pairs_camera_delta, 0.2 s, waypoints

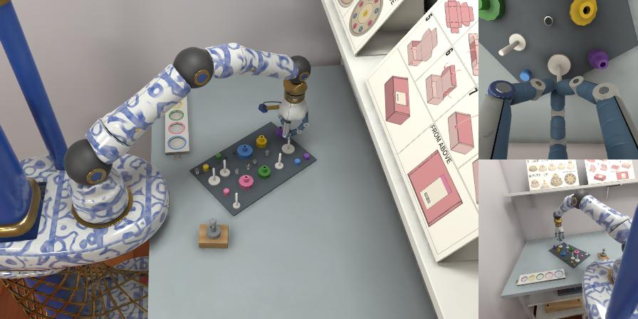R 158 -82 1569, 0 65 76, 40 -69 60, 2, tips 0 -13 142, 6 3 140, -6 3 140. Base. Camera 1220, 0 -65 -76

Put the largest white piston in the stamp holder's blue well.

position x=+0 y=+0 z=+0 rotation rx=+0.1 ry=+0.1 rz=+0.0 grip=+25 thumb thumb_x=+0 thumb_y=-9 thumb_z=+5 index index_x=+12 index_y=+7 index_z=+6 middle middle_x=-11 middle_y=+8 middle_z=+6 | base forward=+0 left=+0 turn_left=+0.0
